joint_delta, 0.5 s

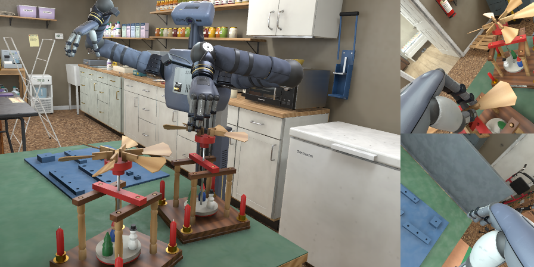R joints 114 56 -70 115 88 -102 57, 461 -228 412, 0 0 -100, 100 0 0, 96, tips 15 -12 123, 21 106 124, 4 106 125, -13 107 122, -28 104 102. L joints 108 71 -97 100 56 -83 75, 574 473 264, 12 4 -99, -68 -72 -11, 0, tips 15 -37 124, 24 -51 126, 6 -54 125, -10 -42 56, -22 -42 51. Torso joints 700. Base. Camera 1237 1057 466, -74 -63 -24, -66 75 5

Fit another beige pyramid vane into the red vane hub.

L493499498500495502507499t502487496i498508497m500506497r500500500l500500500 B500500500
